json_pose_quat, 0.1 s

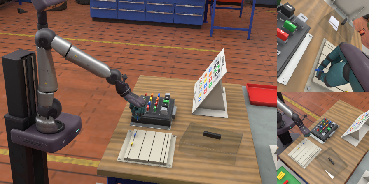R 465 151 78, 3 0 -100, 98 18 3, 0, tips 15 37 124, 16 53 125, 6 44 67, -10 40 60, -21 40 55. Base. Camera 1057 -1339 935, -34 85 -41, 92 38 3
{"arm": {"position": [0.465, 0.151, 0.078], "rotation": [0.010, 0.639, 0.769, 0.011], "gripper": 0.000, "thumb": [0.015, 0.037, 0.124], "index": [0.016, 0.053, 0.125], "middle": [0.006, 0.044, 0.067], "ring": [-0.010, 0.040, 0.060], "little": [-0.021, 0.040, 0.055]}, "base": [0.000, 0.000, 0.000]}

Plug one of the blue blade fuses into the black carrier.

{"arm": {"position": [0.447, 0.219, 0.089], "rotation": [0.011, 0.649, 0.761, 0.010], "thumb": [0.016, 0.045, 0.121], "index": [0.018, 0.043, 0.121], "middle": [0.006, 0.044, 0.064], "ring": [-0.010, 0.041, 0.057], "little": [-0.021, 0.041, 0.053]}}
